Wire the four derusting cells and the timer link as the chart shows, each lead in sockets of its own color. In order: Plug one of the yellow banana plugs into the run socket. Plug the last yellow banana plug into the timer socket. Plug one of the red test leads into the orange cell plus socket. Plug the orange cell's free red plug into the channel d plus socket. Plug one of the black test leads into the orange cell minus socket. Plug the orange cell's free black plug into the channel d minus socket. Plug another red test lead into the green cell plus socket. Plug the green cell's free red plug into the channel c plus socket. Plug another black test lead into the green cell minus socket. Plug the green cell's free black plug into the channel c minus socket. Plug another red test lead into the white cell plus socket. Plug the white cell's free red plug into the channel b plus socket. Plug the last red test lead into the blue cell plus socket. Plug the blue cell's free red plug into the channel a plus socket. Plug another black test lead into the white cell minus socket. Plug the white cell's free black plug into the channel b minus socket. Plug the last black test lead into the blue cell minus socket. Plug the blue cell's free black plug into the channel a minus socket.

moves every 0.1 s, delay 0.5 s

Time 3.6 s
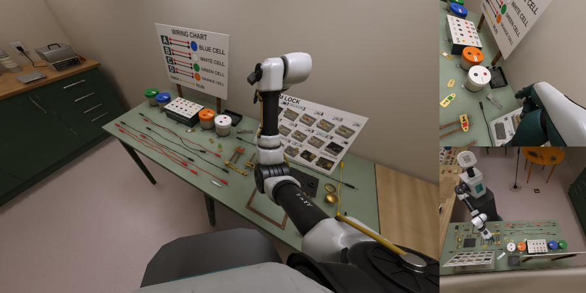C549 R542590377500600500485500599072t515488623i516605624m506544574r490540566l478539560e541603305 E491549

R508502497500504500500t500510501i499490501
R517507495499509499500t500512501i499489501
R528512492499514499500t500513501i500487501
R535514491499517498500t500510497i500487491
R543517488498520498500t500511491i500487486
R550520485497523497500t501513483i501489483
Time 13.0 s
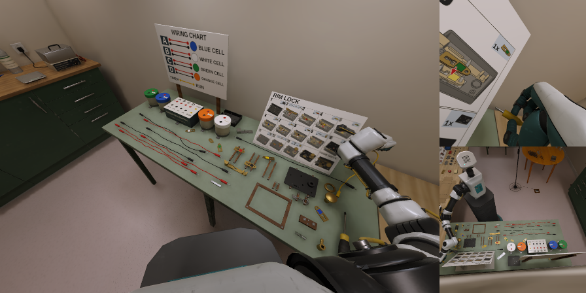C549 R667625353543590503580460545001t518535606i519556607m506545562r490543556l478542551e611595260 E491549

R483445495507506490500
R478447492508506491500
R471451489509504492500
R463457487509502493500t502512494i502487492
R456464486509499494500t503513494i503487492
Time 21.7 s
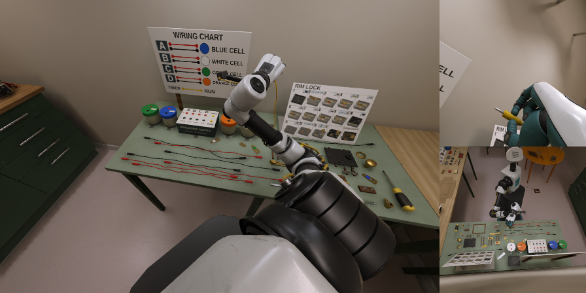C550 R544562385534563570541423549001t517534606i519555608m506545562r490543556l478542551e571603313 E462550

hold
hold
Rt502505497
hold
hold
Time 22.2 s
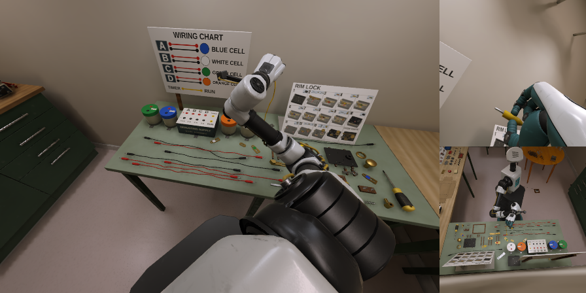C550 R544562385534563570541423549001t517534606i519555608m506545562r490543556l478542551e571603313 E462550

R493501500499498501500
R486505500497494504500
R477509500494489507500
R469511500492486509500
R461512499491482510500
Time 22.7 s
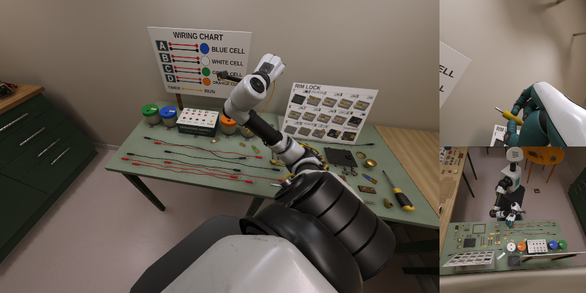C550 R544562385534563570541423549001t518534606i519555608m506545562r490543556l478542551e571603313 E462550

R452512498491479512500
R445510496492477513500t501506496
R439507494492474514500
R436503491493473514500t501507496i502492495
R435500489494472514500t501508495i502490494
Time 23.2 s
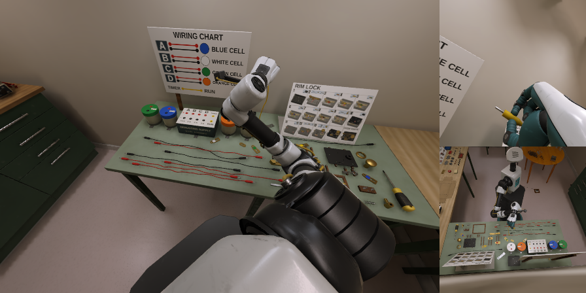C550 R537566385521569569540429558001t518534606i519555608m506545562r490543556l478542551e567606312 E462550

R435497487495473514500t501510495i502489493
R434494487495473514500t501512494i502488492
R435491487496474513500t501513493i502486491
R435490487497474513500t502514492i501486490
R435488488497474514500t503516492i502483490
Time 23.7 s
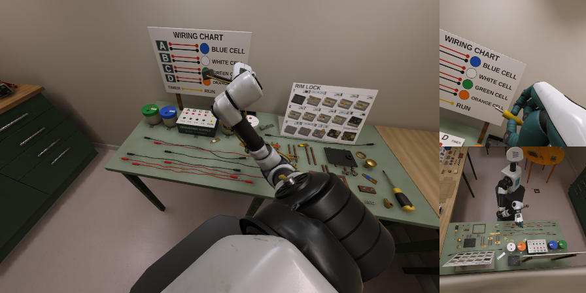C550 R510571383481578559526446580000t518535605i519556608m506545562r490543556l478542551e550614312 E462550

R436487489497475514500
R436487490497476514500
R435488491496477514500
R434489493495479514500
R433491495495480514500
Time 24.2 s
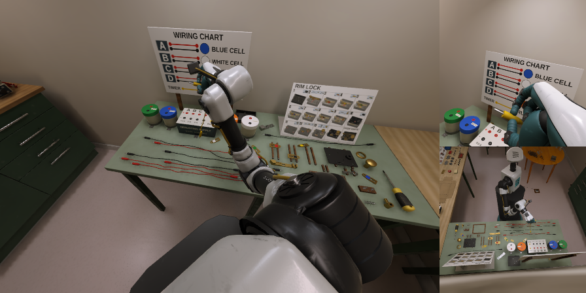C550 R478569377442573536499455590000t517535605i520555608m506545562r490543556l478542551e530616312 E462550

R433494496494481514500
R433498497493482513500
R433504497491483512500
R433512497490485510500
R437523497489487507500
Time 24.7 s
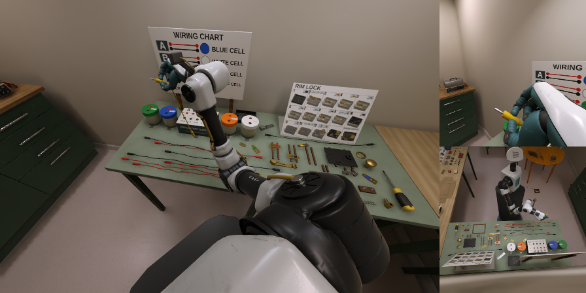C550 R446563372419559504474458587000t518535606i519555609m506545562r490543556l478542551e512614311 E462550

R442534498489489504500
R452547499490492499500
R464557500491494496500
R479564499494495493500
R493567498497496491500
